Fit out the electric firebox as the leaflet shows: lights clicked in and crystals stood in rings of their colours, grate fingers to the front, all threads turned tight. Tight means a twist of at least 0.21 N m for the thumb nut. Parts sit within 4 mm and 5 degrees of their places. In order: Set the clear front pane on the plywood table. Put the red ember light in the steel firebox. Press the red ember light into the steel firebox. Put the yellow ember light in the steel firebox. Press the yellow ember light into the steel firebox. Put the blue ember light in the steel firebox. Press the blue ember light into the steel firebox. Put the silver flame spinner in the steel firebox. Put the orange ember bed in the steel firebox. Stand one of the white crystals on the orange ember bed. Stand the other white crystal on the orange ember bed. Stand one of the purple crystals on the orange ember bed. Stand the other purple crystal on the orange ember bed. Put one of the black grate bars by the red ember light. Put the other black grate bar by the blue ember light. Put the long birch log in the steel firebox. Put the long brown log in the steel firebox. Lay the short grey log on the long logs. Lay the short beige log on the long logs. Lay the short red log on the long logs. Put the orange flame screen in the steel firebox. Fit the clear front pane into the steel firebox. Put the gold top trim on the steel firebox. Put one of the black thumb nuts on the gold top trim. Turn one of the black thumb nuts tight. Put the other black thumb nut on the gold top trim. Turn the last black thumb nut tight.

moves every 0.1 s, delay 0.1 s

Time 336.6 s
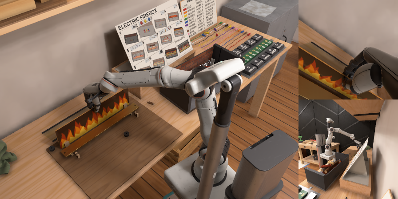C543 R428766516496600503430495572001t521554677i534576679m509576679r486557594l470555585e547672455

Rt504533486i496485493m499487492r500500496l501501496
Rt504535484i496483492m499484491r500500496
R501497500i496482492r500500496l501501496
R501491500t504534485r500500496
R501483500m497484492r500501496l501501497
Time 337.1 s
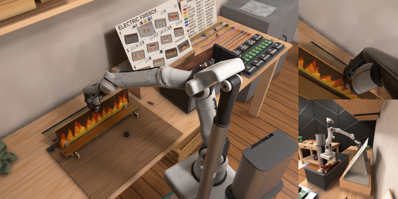C543 R428766516496600503430495572000t522557676i534575678m510576677r486557588l470557579e547672455

R503473501i495483493r500501496l500501497
R505464502
R510455505r500501496l500501497
R516450509
R525451515500501500500m499484491r500501497l500501497
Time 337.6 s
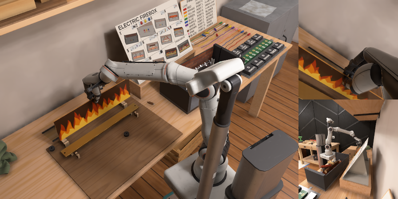C543 R430748518496600503430495572000t521557676i533575678m508576677r486558583l470559575e552671453

R532458519r499502498
R537466523
R541472526
R544479527
R547483529500501499500r500501499
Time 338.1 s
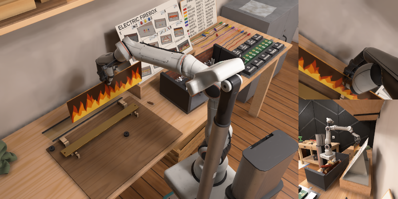C543 R449729530495600503431495572000t521557676i533575678m508576677r486560580l469559573e562669450

R547485529
R546486529500501499500
R547486529
R546486529500501499500
R545486528
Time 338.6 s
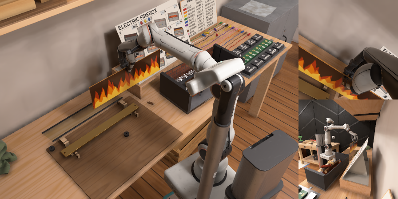C543 R474722547496600503432495573000t521557676i533575678m508576677r486561580l469559572e569668446

R547486529500501499500
R546486529
R545486529500501499500
R546486529500502499500
R546486528
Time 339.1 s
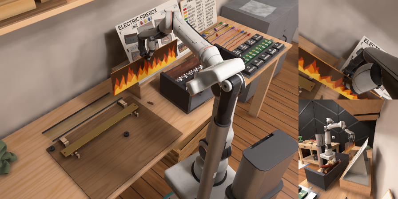C543 R498715563496600502433495574000t521557676i533575678m508576677r486561580l469559572e570668447

R546486528
R545487528
R545487529500501499500
R545486529
R545486528
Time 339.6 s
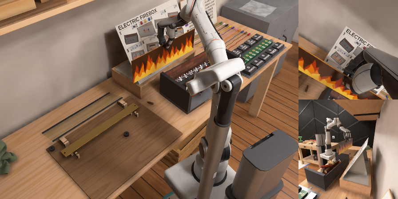C543 R523708579496600502434496575000t521557676i533575678m508576677r486561580l469559572e569669456

R547486529501501499500
R546486529
R545487528500501500500
R545489527
R546491528500502499500
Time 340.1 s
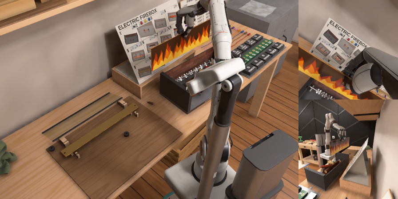C543 R548701596496600502435495576000t521557676i533575678m508576677r486561580l469559572e572673473

R546499529
R542510527
R535524521i496482492
R526533515
R514533508
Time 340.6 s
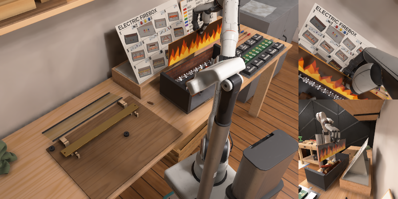C543 R570708610496600502436496577000t521556676i534575678m508576677r486561580l469559572e580682492

R505527502
R501523499
R500519498
R499510498
hold
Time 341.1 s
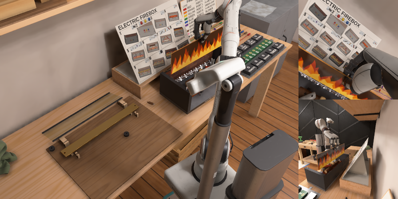C543 R573722612497600502436496577000t521556676i534575678m508576677r486561580l469559572e580681490

hold
hold
R500498498
hold
R499498497
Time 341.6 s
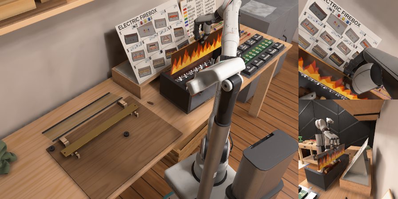C543 R573722612497600502436496577000t521556676i534575678m508576677r486561580l469559572e580681489

hold
hold
R500498498
hold
hold
R500500498501501501500
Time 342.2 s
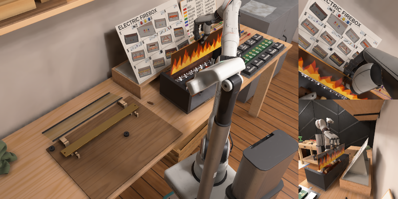C543 R573722612497600503436496577000t521556676i534575678m508576677r486561580l469559572e580680489

R500502498501502501500
R501504498501502501500
R500505498501501501500
hold
hold
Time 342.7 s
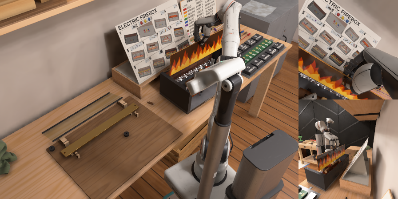C543 R573725611495600504438494578000t521556676i534575678m508576677r486561580l469559572e580679487

hold
R500499498501500500500
R500500499
R500500499
R500500499500499501500i495481492m499484492
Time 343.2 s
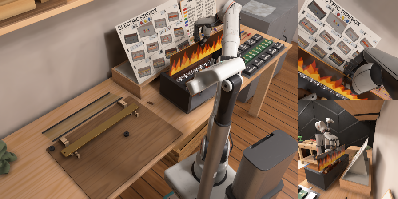C543 R573726612495600505438493578000t521556676i534575678m508576677r486561580l469559572e580679486

hold
R500499498
R500500498
R500501498
R500502498
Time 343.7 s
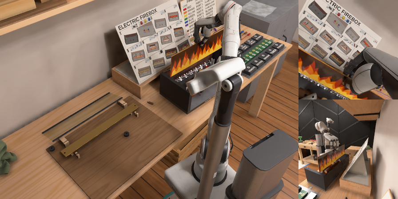C543 R573727611494600505437493578000t521556676i534574678m507576678r486561580l469559572e580679486

R499502498
R499503499
R499505499
R500507499
R500508499
hold
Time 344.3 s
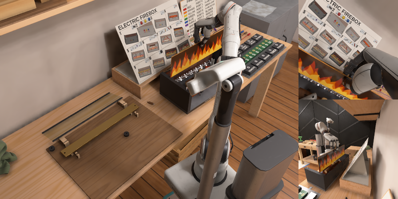C543 R573727611494600505437492578000t521556676i534574678m507576678r486561580l469559572e580679486

hold
R500506499
R500504499
R499502499
R499500499
R499498499
R500496499
hold
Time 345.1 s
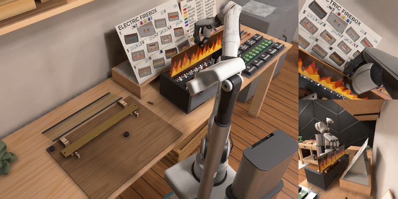C543 R573727611494600505437493578000t521556676i534574678m507576678r486561580l469559572e580679486

Ri494481491m500484491
hold
hold
R499496498
R499495498
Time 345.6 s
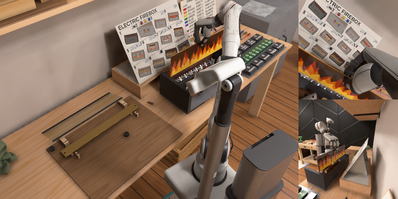C543 R573727611494600505437493578000t520556676i532575678m508576677r486561580l469559572e580679486

R500494499
R500495499
hold
R500497498
hold
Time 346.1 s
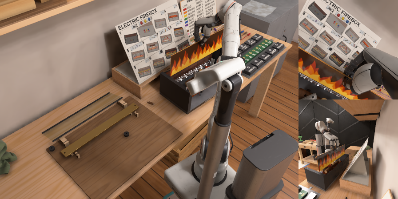C543 R573725611494600504437493578000t520556676i532575678m508576677r486561580l469559572e580679486

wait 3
R499499498501500500500
R499500498
hold
R500499499500501500500
hold
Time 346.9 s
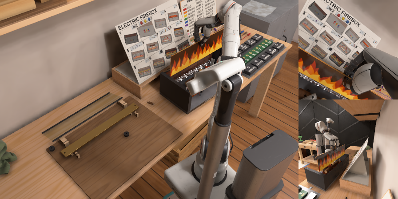C543 R573726611494600505437492578000t520556676i532575678m508576677r486561580l469559572e580679486

R500500498
R500501498
R500502498
R500502499
R500502499
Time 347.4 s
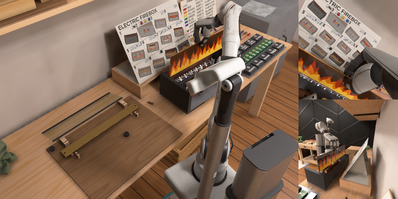C543 R573727611494600505438492578000t520556676i532575678m508576677r486561580l469559572e580678485

R500502498
R500502498
R500501498
R500500499
hold
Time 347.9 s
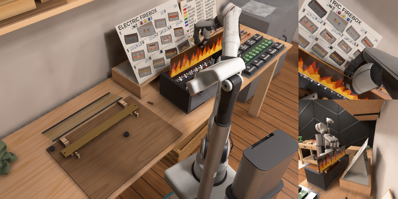C543 R573729611494600505438492578000t520556676i532575678m508576677r486561580l469559572e580678485

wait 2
R499498499
hold
R498498498500499500500
hold
R499498497
